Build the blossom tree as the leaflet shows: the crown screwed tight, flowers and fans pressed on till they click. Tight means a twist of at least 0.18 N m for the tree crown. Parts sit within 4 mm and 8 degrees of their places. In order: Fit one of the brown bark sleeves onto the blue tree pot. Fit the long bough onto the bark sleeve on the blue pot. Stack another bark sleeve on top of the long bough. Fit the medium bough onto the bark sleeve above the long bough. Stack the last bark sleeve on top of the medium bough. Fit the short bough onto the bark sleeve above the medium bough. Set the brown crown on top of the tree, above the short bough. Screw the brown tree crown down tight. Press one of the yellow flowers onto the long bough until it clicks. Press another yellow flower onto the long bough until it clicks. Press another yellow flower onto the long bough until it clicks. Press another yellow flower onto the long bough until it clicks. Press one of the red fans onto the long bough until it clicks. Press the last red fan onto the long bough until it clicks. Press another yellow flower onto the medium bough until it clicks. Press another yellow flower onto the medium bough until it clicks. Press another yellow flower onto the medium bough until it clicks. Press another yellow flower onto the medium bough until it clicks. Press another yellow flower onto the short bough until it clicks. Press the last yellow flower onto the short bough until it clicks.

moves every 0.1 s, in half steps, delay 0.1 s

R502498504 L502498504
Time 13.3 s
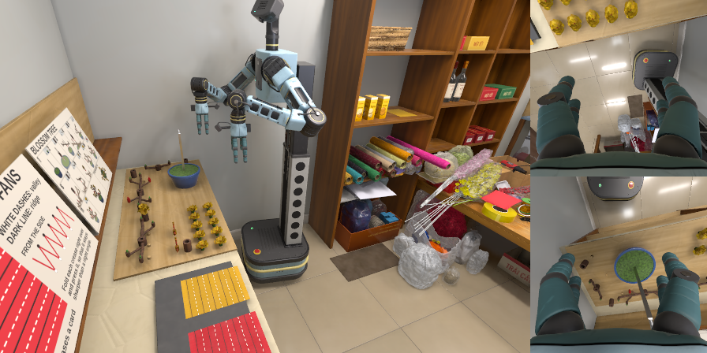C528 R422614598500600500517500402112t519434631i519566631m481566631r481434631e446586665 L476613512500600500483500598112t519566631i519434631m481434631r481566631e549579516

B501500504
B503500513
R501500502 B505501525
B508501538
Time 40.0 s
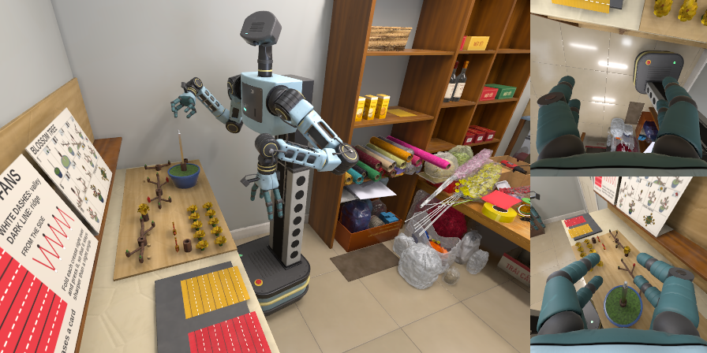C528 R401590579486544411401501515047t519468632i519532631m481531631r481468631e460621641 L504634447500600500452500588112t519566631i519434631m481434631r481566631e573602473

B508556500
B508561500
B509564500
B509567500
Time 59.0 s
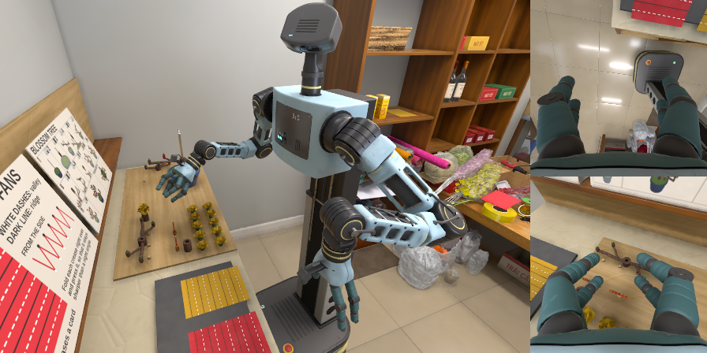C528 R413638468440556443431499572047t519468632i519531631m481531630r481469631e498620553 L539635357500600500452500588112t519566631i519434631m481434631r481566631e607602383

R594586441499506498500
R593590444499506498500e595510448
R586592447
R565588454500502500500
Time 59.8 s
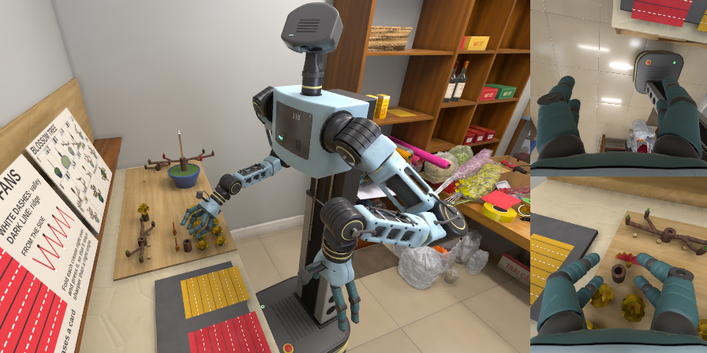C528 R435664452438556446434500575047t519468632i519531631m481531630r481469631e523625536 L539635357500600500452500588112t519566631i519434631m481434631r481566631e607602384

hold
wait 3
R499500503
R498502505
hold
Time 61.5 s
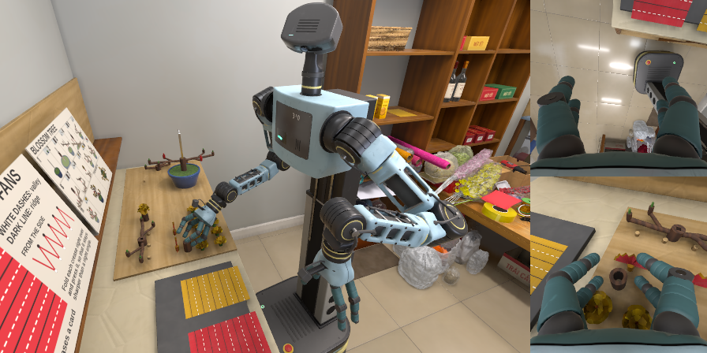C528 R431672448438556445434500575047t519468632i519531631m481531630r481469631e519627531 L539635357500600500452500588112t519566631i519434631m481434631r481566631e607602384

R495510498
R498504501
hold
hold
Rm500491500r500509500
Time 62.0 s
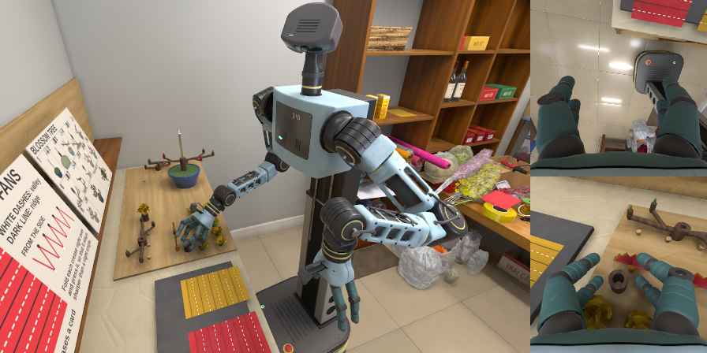C528 R430674447438556445434500575047t519468632i519531631m481531630r481469631e518628530 L539635357500600500452500588112t519566631i519434631m481434631r481566631e607602384

Rm500491501r500510501
Rt500501500m500483496r500517496
Rm500483495r500517495
Rm500483494r500517494
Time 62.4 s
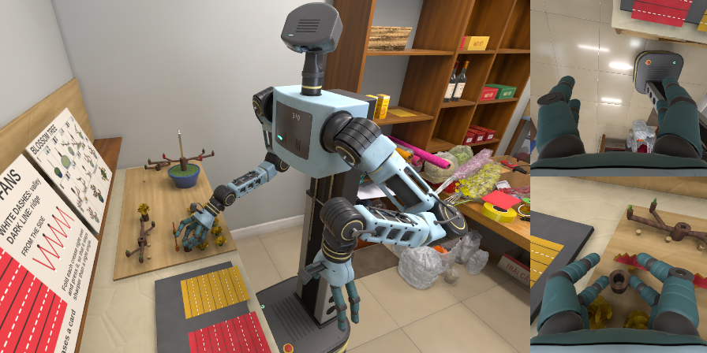C528 R429674447438556445434500575047t519468632i519531631m481521630r481480630e518628530 L539635357500600500452500588112t519566631i519434631m481434631r481566631e607602384

Rm500484494r500517494
hold
Rm500484494r500516494
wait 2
R501484502
R498468505
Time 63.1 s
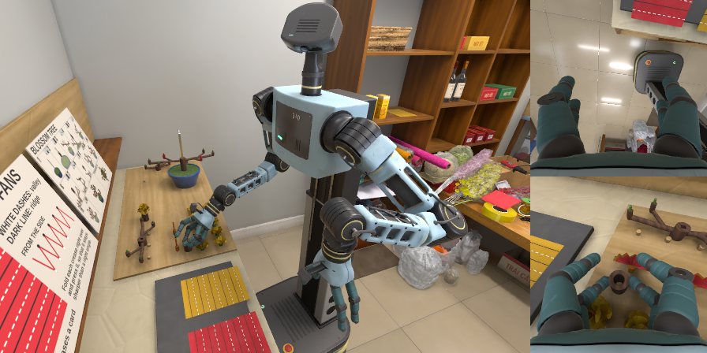C528 R429674447438556445434500575047t519468632i519531631m481520630r481480630e518628530 L539635357500600500452500588112t519566631i519434631m481434631r481566631e607602384

R483448521
R465434539e469496544
R445424563e450492566
R433420582e440484578
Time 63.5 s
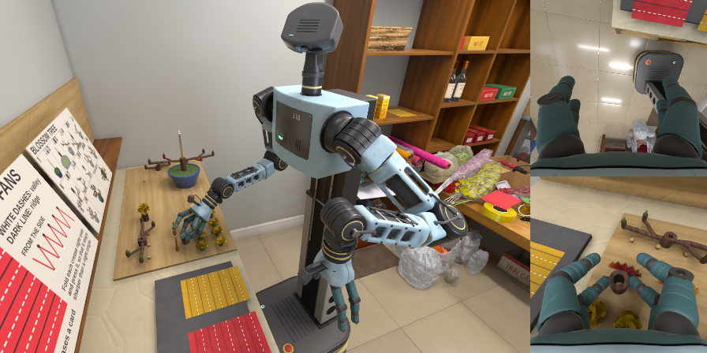C528 R426665451438556445434500575047t519468632i519531631m481520630r481480630e516627533 L539635357500600500452500588112t519566631i519434631m481434631r481566631e607602384

R430420594e437476586
R432422600e439466590
R436424604e444456592
R439424605e449446592
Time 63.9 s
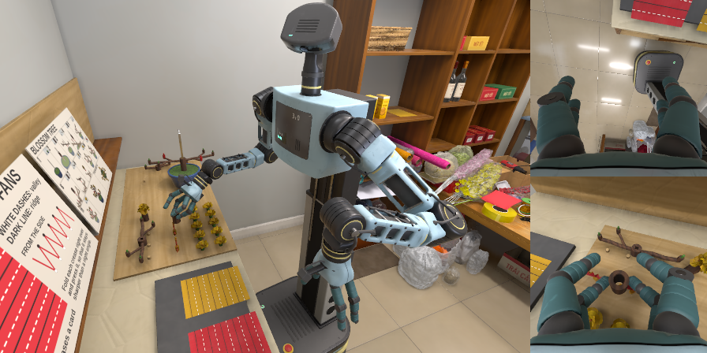C528 R415652467438556445434500575047t519468632i519531631m481520630r481480630e507624547 L539635357500600500452500588112t519566631i519434631m481434631r481566631e607602384

R443424610e457436591
R446424611e464428588
R449426614e473422584
R452426615e482418578
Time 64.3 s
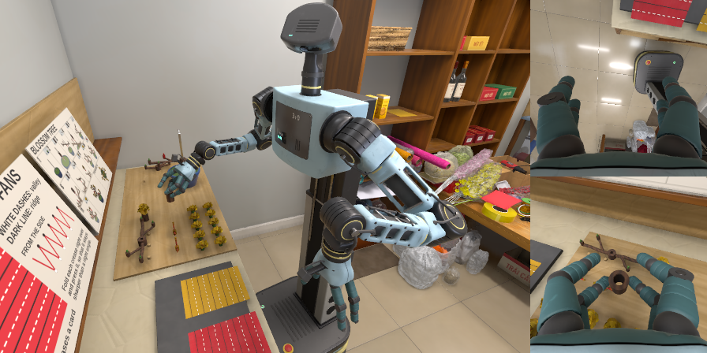C528 R406640485438556445434501575047t519469632i519531631m481520630r481480630e499614562 L539635357500600500452500588112t519566631i519434631m481434631r481566631e607602384

R457428617e493420569
R460426618e504428555
R465428620e516442541
R469428623
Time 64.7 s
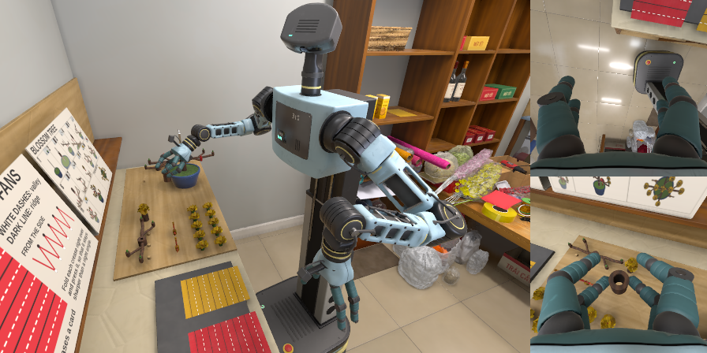C528 R399627504438556445434501575047t519469632i519531631m481520630r481480630e497600575 L539635357500600500452500588112t519566631i519434631m481434631r481566631e607602383

R474432625
R477432628
R483434630
R485434631
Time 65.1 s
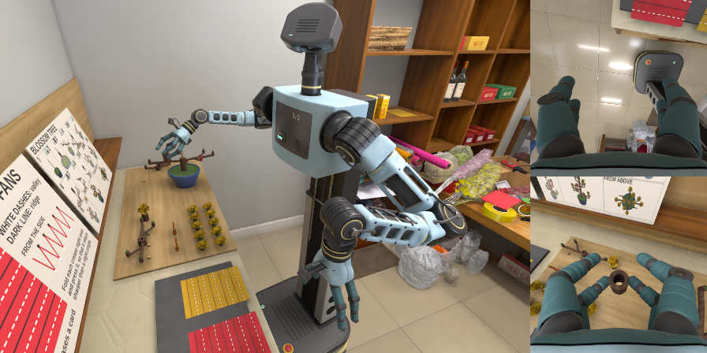C528 R395616524438556445434500575047t519469632i519531631m481520630r481480630e500595578 L539635357500600500452500588112t519566631i519434631m481434631r481566631e607602384

R490438631
R495440633
R499442633e495484509
R505442635
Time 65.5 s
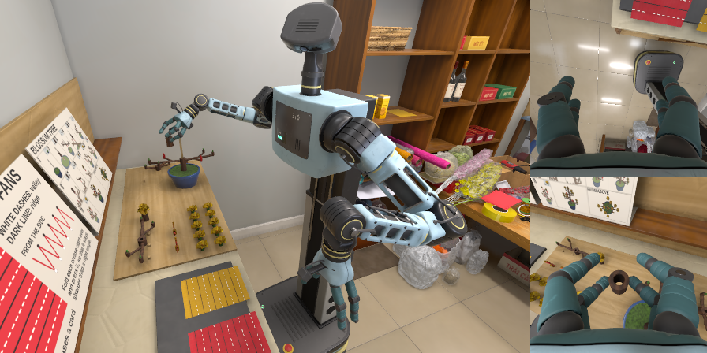C528 R393605546438555445434500575047t519469632i519531631m481520630r481480630e501594579 L539635357500600500452500588112t519566631i519434631m481434631r481566631e607602384

R509446636
R512452632
R510474613
R507494586
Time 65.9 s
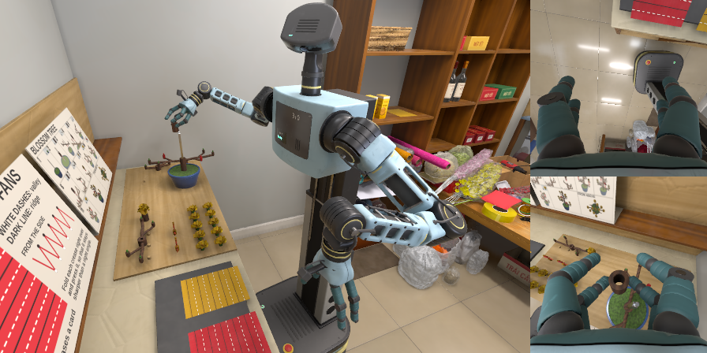C528 R394595567438555444434500575047t519469632i519531631m481520630r481480630e499591580 L539635357500600500452500588112t519566631i519434631m481434631r481566631e607602384

R504506553502504499500
hold
hold
hold
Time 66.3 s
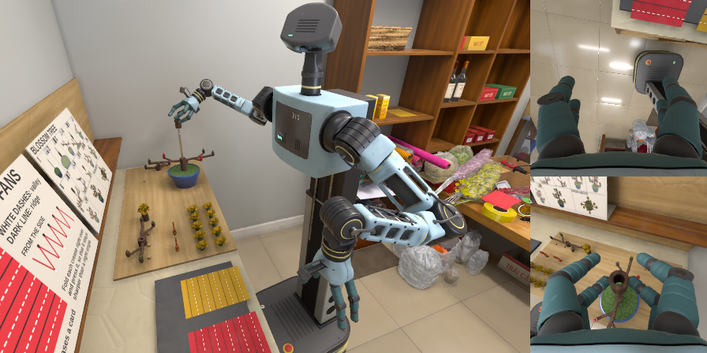C528 R395595576437555445434500575047t519469632i519531631m481520630r481480630e497590581 L539635357500600500452500588112t519566631i519434631m481434631r481566631e607602384

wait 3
R502500499
R503500497
hold
hold
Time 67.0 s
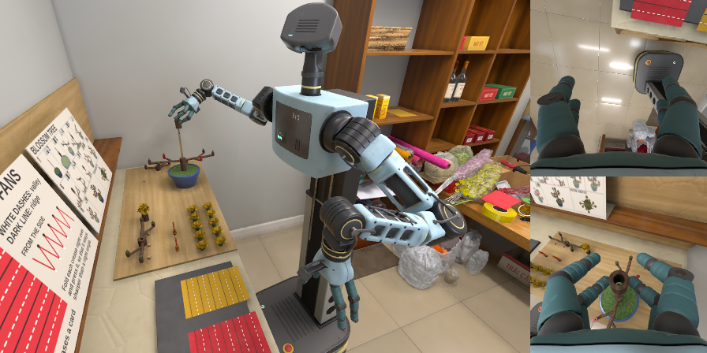C528 R395596576437556446435500576047t519469632i519531631m481520630r481480630e497590581 L539635357500600500452500588112t519566631i519434631m481434631r481566631e607602383

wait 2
R502500499
R501504497
R501506497
R499510498
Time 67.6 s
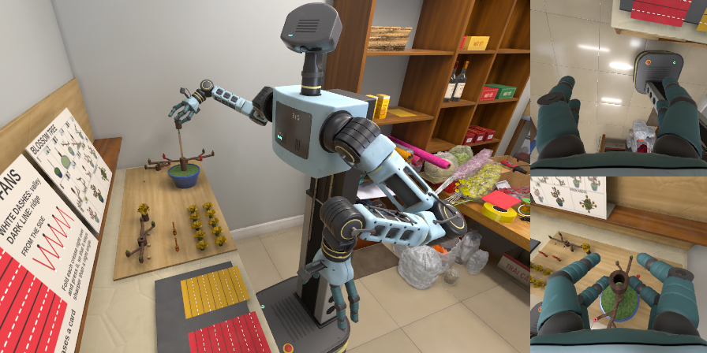C528 R395596576437556446435500576047t519469632i519531631m481520630r481480630e498590581 L539635357500600500452500588112t519566631i519434631m481434631r481566631e607602384

R499512498
R502514499
R502512499
hold
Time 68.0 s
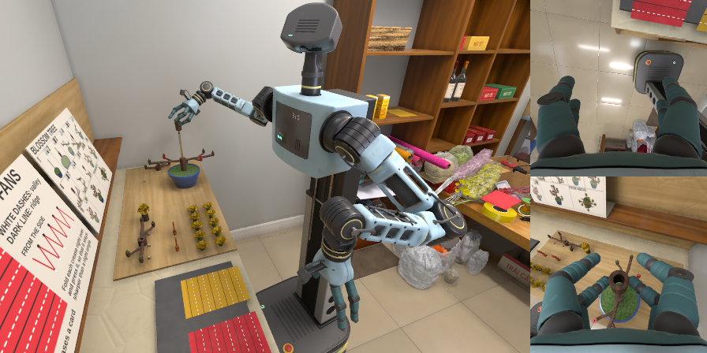C528 R395598576437556446435500576047t519469632i519531631m481520630r481480630e498591580 L539635357500600500452500588112t519566631i519434631m481434631r481566631e607602384

hold
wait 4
R501496497
hold
hold
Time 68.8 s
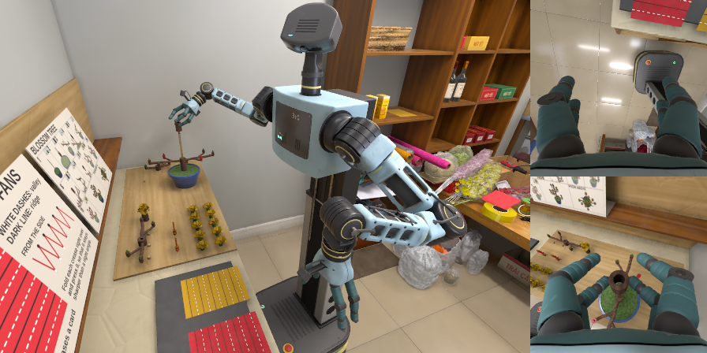C528 R395599576437556446435500576047t519469632i519531631m481520630r481480630e498591580 L539635357500600500452500588112t519566631i519434631m481434631r481566631e607602384

hold
R502526499
R502556499e511512495
R502578499
R502584499
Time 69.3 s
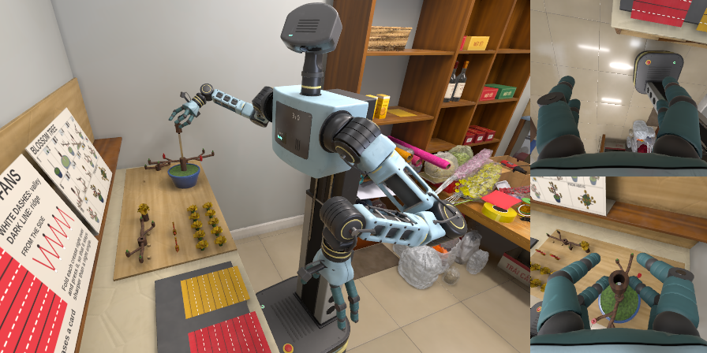C528 R395602576437556446435500576047t519469632i519531631m481520630r481480630e499592580 L539635357500600500452500588112t519566631i519434631m481434631r481566631e607602384

R503584501
R503586501
R504586498
R504586498
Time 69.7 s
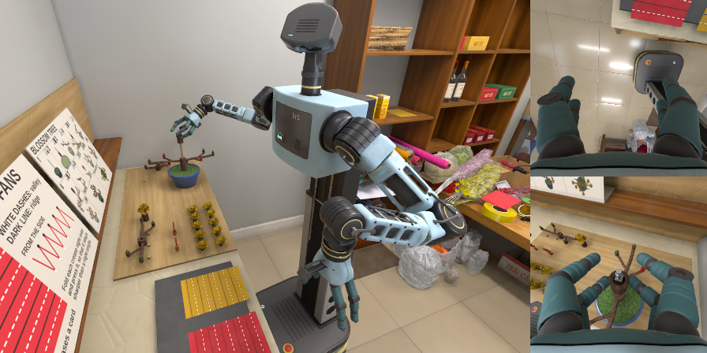C528 R395616576437556446435500576047t519469632i519531631m481520630r481480630e500596578 L539635357500600500452500588112t519566631i519434631m481434631r481566631e607602384

R504584498
R502580499e497518488
R503562501
R503542501
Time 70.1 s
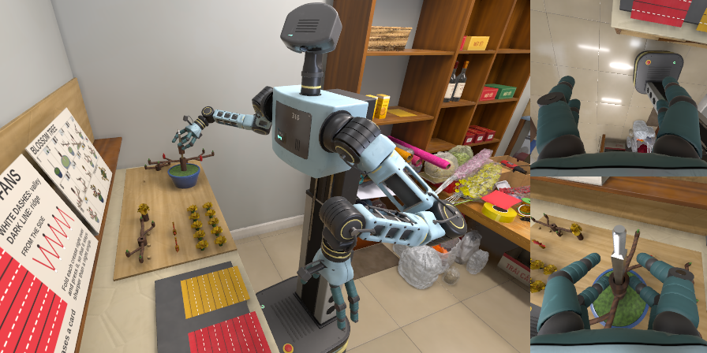C528 R395631576437555446435500576047t519469632i519531631m481520630r481481630e500600575 L539635357500600500452500588112t519566631i519434631m481434631r481566631e607602384

hold
hold
hold
Rm500488496r500512496
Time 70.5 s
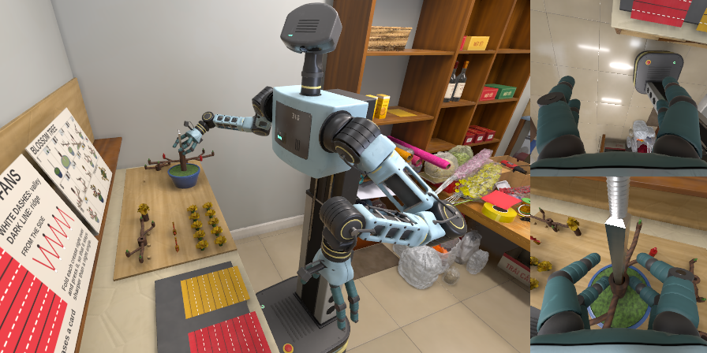C528 R395636576437556446435500576047t519469632i519531631m481521630r481481630e499601574 L539635357500600500452500588112t519566631i519434631m481434631r481566631e607602383

Rm500496499r500504499
Rt500499500i500501500m500501500r500499500
R504498500t500497500i500503500m500503500r500497500
R510492507t500499500i500499500m500502500
R520484515i500499500
R532470528t500501500m500503500r500497500
